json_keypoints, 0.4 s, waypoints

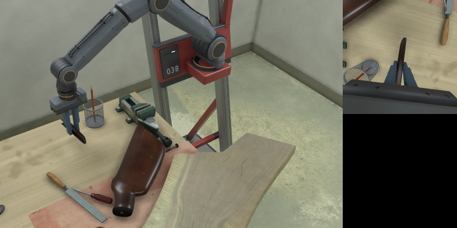R 71 -685 72, 0 0 -100, 10 -99 0, 21. Camera 1248 -1094 1141, -62 47 -63, 58 82 4
{"arm": {"points": [71.8, -684.7, 191.7, 69.2, -664.4, 71.7, 73.5, -705.1, 71.7]}}

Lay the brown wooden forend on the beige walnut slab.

{"arm": {"points": [206.8, -616.0, 211.2, 211.3, -597.6, 91.1, 201.5, -634.9, 91.2]}}
